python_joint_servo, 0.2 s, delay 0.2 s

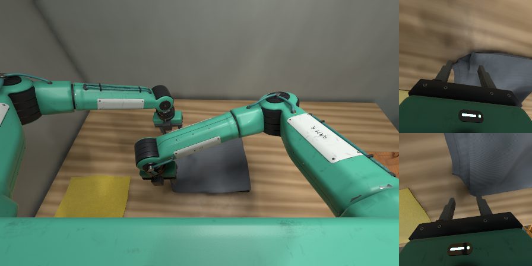R joints 71 -3 -105 100 -111 85 107, 361 127 874, 0 -7 -100, -1 -100 7, 52. L joints 81 30 -108 93 82 -64 -115, 582 120 872, 0 -7 -100, 0 -100 7, 64. Torso joints 729. Base. Head 0 54. Camera 129 2 1509, 58 0 -82, 0 -100 0
right.servo_j([1.233, -0.044, -1.828, 1.746, -1.933, 1.476, 1.871])
right.gripper.move(0.052)
left.servo_j([1.412, 0.528, -1.893, 1.618, 1.435, -1.119, -2.014])
left.gripper.move(0.064)
torso.move(0.729)
base.move(0.000, 0.000, 0.000)
head.move(0.000, 0.949)

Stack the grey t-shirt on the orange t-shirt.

right.servo_j([1.232, -0.008, -1.864, 1.766, -1.938, 1.498, 1.868])
right.gripper.move(0.070)
left.servo_j([1.374, 0.498, -1.878, 1.584, 1.424, -1.077, -2.016])
left.gripper.move(0.092)
